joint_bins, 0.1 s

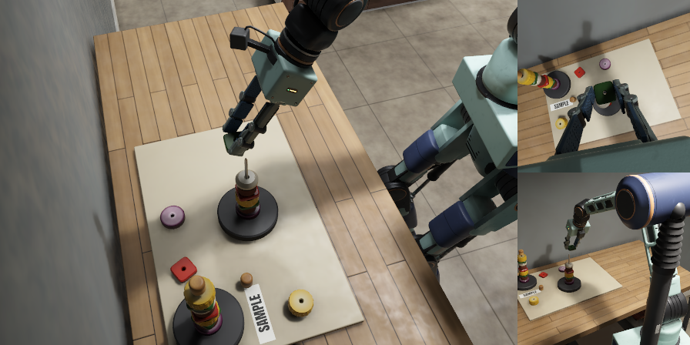R joints -3 23 17 95 -20 35 23, 643 157 261, 50 6 -87, 13 -99 0, 40. Torso joints 394. Base. Camera 660 650 844, -6 -57 -82, -99 11 0

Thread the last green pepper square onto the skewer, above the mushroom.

128 125 130 132 129 125 126 72 128 128 128 128
